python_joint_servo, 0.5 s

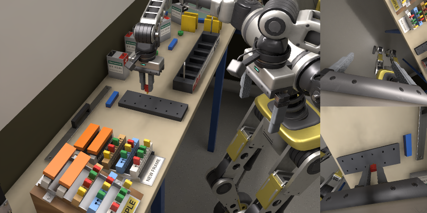R joints 97 57 -100 115 -89 84 8, 398 -230 949, 0 1 -100, 76 -65 0, 17. L joints -4 128 40 111 -42 101 -138, 298 272 1221, 0 0 -100, 0 -100 0, 110. Torso joints 415. Base. Camera 688 782 1735, -24 -73 -64, -95 32 0
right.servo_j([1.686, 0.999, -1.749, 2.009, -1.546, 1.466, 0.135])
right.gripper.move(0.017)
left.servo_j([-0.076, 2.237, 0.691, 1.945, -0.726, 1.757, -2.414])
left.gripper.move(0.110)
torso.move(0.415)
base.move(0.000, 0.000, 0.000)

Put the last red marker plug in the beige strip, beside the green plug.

right.servo_j([1.676, 0.517, -1.676, 1.533, -1.474, 1.518, 0.140])
right.gripper.move(0.000)
left.servo_j([-0.076, 2.238, 0.691, 1.944, -0.726, 1.758, -2.414])
